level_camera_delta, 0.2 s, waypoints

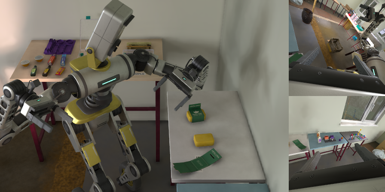R -304 795 904, 80 33 -50, -36 -41 -84, 110. L 70 897 1167, -71 43 -56, -70 -40 58, 110. Base. Camera 1992, -1 60 80, 100 2 0

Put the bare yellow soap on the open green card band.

R539534511505491505500 L511515503507485500500
